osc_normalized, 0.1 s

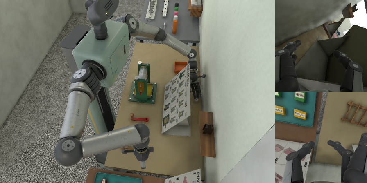R 391 -369 198, 0 0 -100, -46 89 0, 36, tips 0 -28 145, 23 102 129, 0 26 147, -23 102 129. L 545 231 106, 26 -93 -25, -50 -35 79, 119, tips 0 44 143, 23 -62 147, 0 -93 136, -23 -80 144. Base. Camera 559 -731 1277, -26 57 -78, 93 36 -5

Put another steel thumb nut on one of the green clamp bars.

[0.000, 0.000, 0.000, 0.000, 0.000, 0.000, 0.43, 0.000, 0.000, 0.000, 0.000, 0.000, 0.000, 0.000, 0.000, 0.000, 0.000, 0.000, 0.000, 0.004, -0.015, -0.001, 0.000, 0.000, 0.000, -0.89, 0.000, 0.000, 0.000, 0.000, 0.000, 0.000, 0.000, 0.000, 0.000, 0.000, 0.000, 0.000, 0.000, 0.000, 0.000]
